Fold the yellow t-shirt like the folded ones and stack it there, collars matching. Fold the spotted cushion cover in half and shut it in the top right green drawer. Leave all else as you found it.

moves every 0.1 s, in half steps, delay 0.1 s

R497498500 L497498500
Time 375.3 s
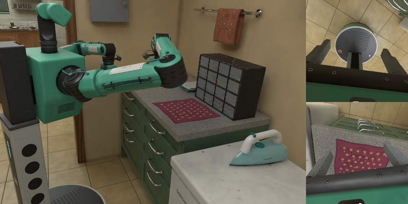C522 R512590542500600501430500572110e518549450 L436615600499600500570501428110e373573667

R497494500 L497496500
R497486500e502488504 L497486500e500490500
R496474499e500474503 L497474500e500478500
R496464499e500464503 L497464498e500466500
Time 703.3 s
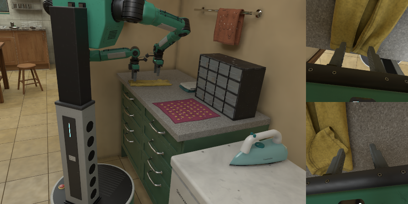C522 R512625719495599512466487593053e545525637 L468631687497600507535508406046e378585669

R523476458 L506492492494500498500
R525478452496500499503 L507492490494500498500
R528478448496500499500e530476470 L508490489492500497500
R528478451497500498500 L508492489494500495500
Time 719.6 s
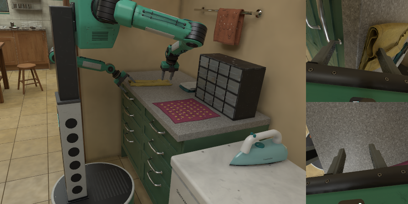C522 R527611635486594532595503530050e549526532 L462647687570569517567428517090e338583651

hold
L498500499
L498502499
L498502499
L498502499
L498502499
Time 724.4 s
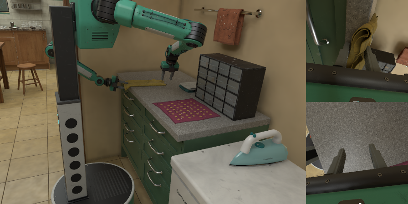C522 R527611635486594532595503530050e549526532 L456644686595521523521402505026e331576659

L497492498500500500493
L498490499
L498492499500500500494
L498492499
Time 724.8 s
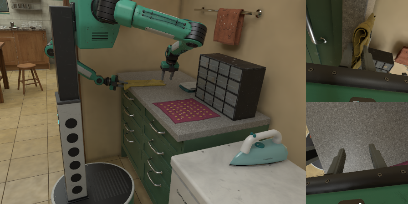C522 R527611635486594532595503530050e549526532 L456642686595521523520402505013e330575659

L498492499500500500495
L498490499
L498490499
L500490497
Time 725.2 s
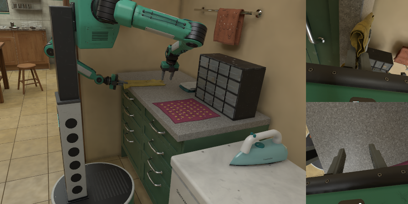C522 R527611635486594532595503530050e549526532 L456640686595521523520402505007e330574659

L500490497
hold
hold
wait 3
L492492497500500507500
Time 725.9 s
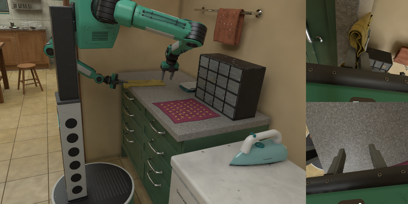C522 R527611635486594532595503530050e549526532 L456639686595521523520402505007e329574658

L486484495498500513500
L485474494496500519500
L486470495495500524500
L492466497494500525500
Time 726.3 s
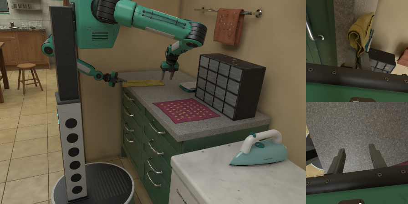C522 R527611635486594532595503530050e549526532 L454636685593530523529405507006e326571656

L500466497493500527500
L501466498494500528500
L503466500494500528500
L503468500493500527500
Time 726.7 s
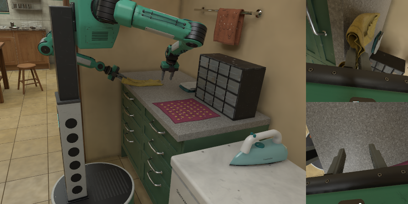C522 R527611635486594532595503530050e549526532 L453629685585549521548413511006e323569649

L506468499493498527500
L507468500494498528500e528528503
L509470501494500528500e532532521
L515470503492500529500
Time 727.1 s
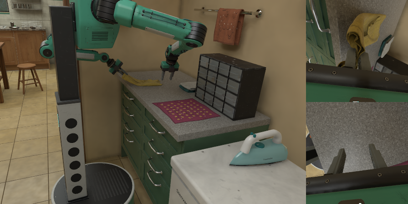C522 R527611635486594532595503530050e549526532 L455622685573566518564425516006e327573646

L519470504492500529500
L524472505493500527500
L528474506494500528500
L532476506494500528500
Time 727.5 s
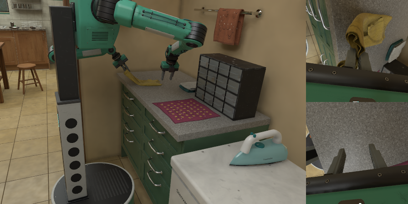C522 R527611635487594532595503530050e549526532 L459616687557581514578441519006e338583654

L534478508492500529500
L537482507492500529500
L539482508493500527500
L540484509494500525500
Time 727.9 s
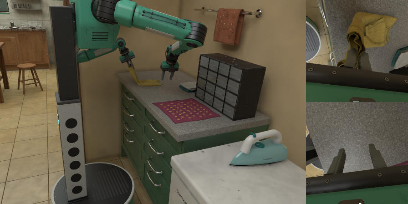C522 R527611635487594532595503530050e549526532 L467612688539592510589460522006e359592666

L543486509495500524500
L543488509494500525500
L543492509492500524500e604502544
L546496509492500524495e593488556
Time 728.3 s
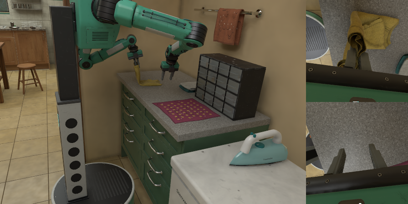C522 R527611635487594532595503530050e549526532 L476609691521598506595478523006e382596676

L546498509493500527500e583468583
L545502510493502527500e573448610
L541506512494500525500e567440608
L531506508494500518500e555450574
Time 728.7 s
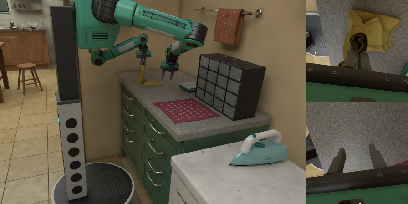C522 R527611635487594532595503530050e549525532 L487609693501600501597499523006e400590693

L522504504495500514500e541466542
L510502500e523484519
hold
hold
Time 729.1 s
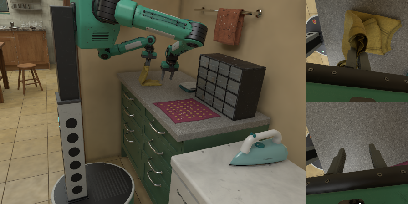C522 R527611635486594532595503530050e549525532 L492611695489599498597511523004e409582705

hold
hold
hold
hold
hold
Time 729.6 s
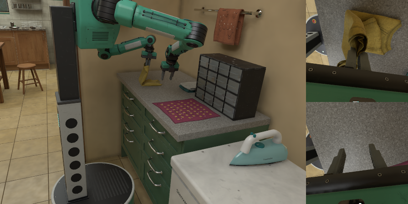C522 R527611635486594532595503530050e549525532 L492611695490599498597510523004e409582705

L506500499498500506500e519490509
L512506501496498512500e531480518
L521510505495498516500e546472526
L526514504495500521500e557466527
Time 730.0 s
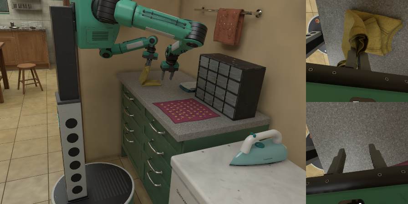C522 R527611635487594532595503530050e549525532 L494612695484599496596516524004e412580706

L528516506494500522500e562462523
L526516504494500522500e561464518
L525516503495500521500e563466512
L523518502495500521500e564468504
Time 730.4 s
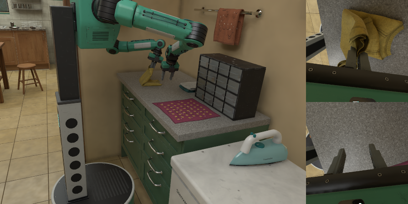C522 R527611635486594532595503530050e549525532 L500616697468594492592533522004e424573711

L522520504495500521500e566468498
L522522504494500522500e566470494
L522522504494500522500e569472486
L520524503496500522500e570474479
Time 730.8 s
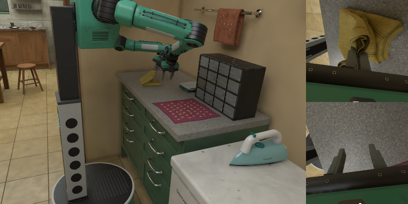C522 R527611635487594532595503530050e549525532 L506621698452587488585549521004e437566712

L517526500495500521500e570474472
L514528501495500521500e573476464
L513528502495500521500e576478454
L509530501495500521500
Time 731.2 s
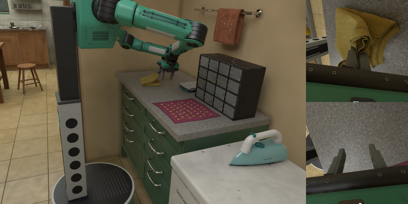C522 R527611635487594532595503530050e549525532 L510627699438577485575564518004e451561706

L504526501497500518500
L501518498499502512500
hold
hold
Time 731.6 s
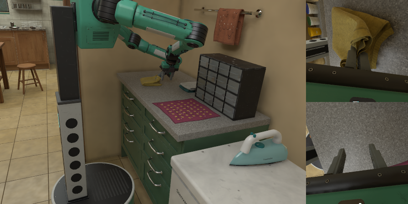C522 R527611635486594532595503530050e549525532 L512632699430569483567572517004e463558696

L494498501
hold
hold
hold
hold
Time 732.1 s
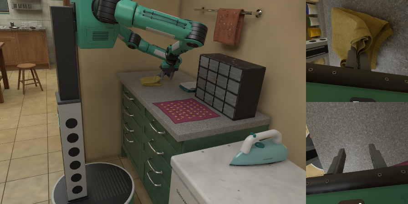C522 R527611635487594532595503530050e549525532 L511633699430570483568572517004e464558695

L495496496
L492496497
hold
hold
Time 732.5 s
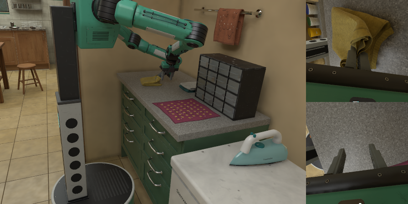C522 R527611635486594532595503530050e549525532 L511632699430570483568572517004e463559696

hold
hold
L497496498
L497494498499500502510
L497494498499498502509
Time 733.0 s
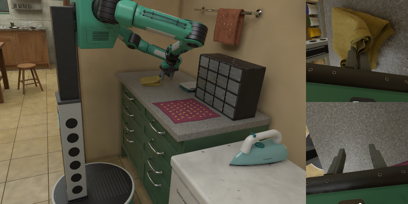C522 R527611635486594532595503530050e549525532 L511632699430569483567572517006e463559696

L498494499500498500504
L498496499
L501496498
L503496500
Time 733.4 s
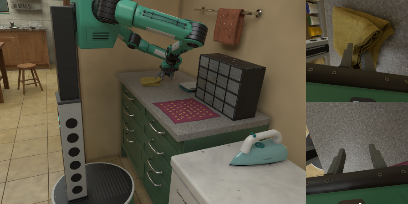C522 R527611635486594532595503530050e549525532 L512632699430569482567572517018e464558696

L507496500500500497500
L510498503
L513498502501500496500
L516498502
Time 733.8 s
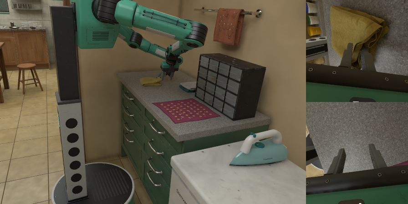C522 R527611635486594532595503530050e549525532 L514632700431570482568571517018e467557693

L515498503502502494500
L514496501503502492500
L512498504503500492500
L515498503501500491500
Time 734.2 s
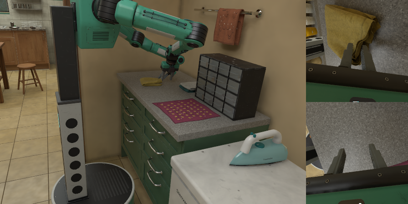C522 R527611635486594532595503530050e549525532 L519632701434573484571568517018e471554690

L513496502503500490500
L512496501503500490500
L508494503503500490500
L509488501504500488500
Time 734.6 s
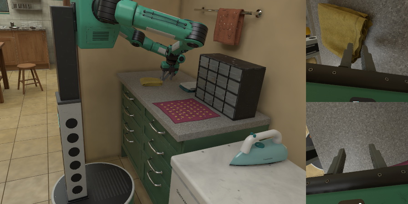C522 R527611635486594532595503530050e549525532 L523632702439578485576563518018e471553690

L506482502504500488504
L504474501503500485500
L498470499503500485507
L491470499503498485500
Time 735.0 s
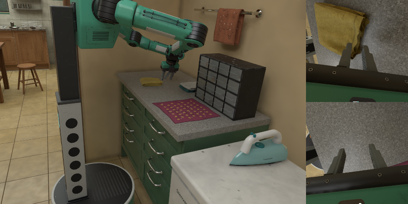C522 R527611635486594532595503530050e549525532 L525628702448584487582554520026e465555698

L485468497503498482506e452504549
L479462495505500479500
L472462494505500479507
L469464492505500476500
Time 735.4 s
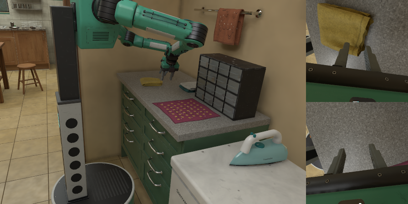C522 R527611635486594532595503530050e549525532 L521621701460591491589541522039e452556710

L466468492505500476507
L466472492505500476500
L461474492505500476506
L455478490506500475500
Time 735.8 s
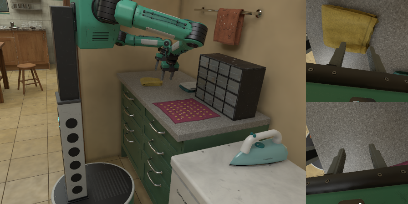C522 R527611635486594532595503530050e549525532 L514615700478597494595523523052e436558719

L450480491507500473507
L445482490507500473500
L457486491505500479500
L479494495
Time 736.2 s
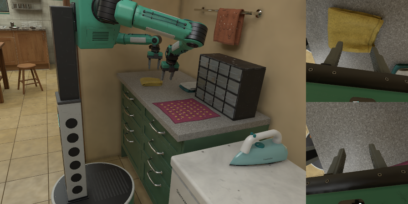C522 R527611635486594532595503531050e549525532 L504611698498600499597503524059e418558726

hold
hold
L500498497500500500500
hold
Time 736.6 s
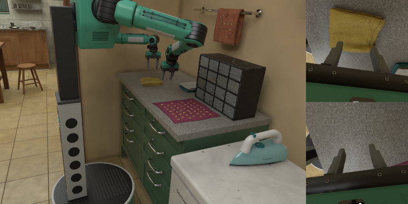C522 R528611635486594532595503530050e549526532 L503611698499600500597501524059e414558727

hold
Le505508494
L500498497e500534476
Le499556457
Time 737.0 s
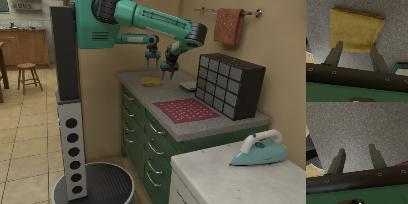C522 R527611635487594532595503531050e549525532 L502611698500600500597500524059e413558727

L500500497e499562450
Le502560447
Le505560442
Le508558439
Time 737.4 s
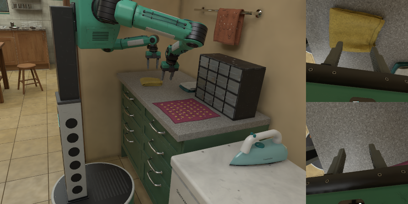C522 R527611635486594532595503530050e549525532 L503611698500600499597500524059e412571717

Le510552435
L497498498e509534454
hold
hold
